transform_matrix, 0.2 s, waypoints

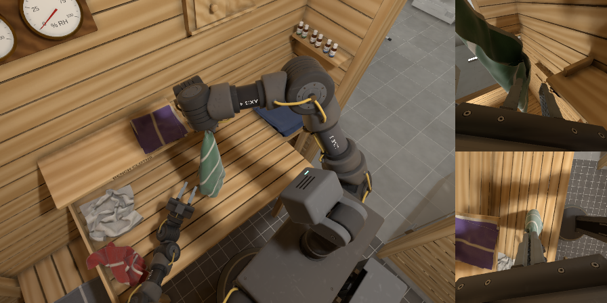R 497 -84 524, 6 -25 -97, -98 -20 0, 2. L 521 14 193, 29 -88 37, 87 40 28, 32. Base. Camera 110 244 1189, 36 -40 -85, -72 -70 2
right matrix: 0.190 -0.980 0.056 0.497 -0.947 -0.198 -0.255 -0.084 0.261 -0.004 -0.965 0.524; gripper: 0.002
left matrix: 0.400 0.871 0.286 0.521 -0.244 0.402 -0.883 0.014 -0.884 0.283 0.373 0.193; gripper: 0.032
base: 0.000 0.000 0.000

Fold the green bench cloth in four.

right matrix: 0.189 -0.980 0.056 0.497 -0.947 -0.197 -0.255 -0.083 0.261 -0.004 -0.965 0.524
left matrix: 0.400 0.871 0.286 0.525 -0.243 0.402 -0.883 0.010 -0.884 0.283 0.372 0.193
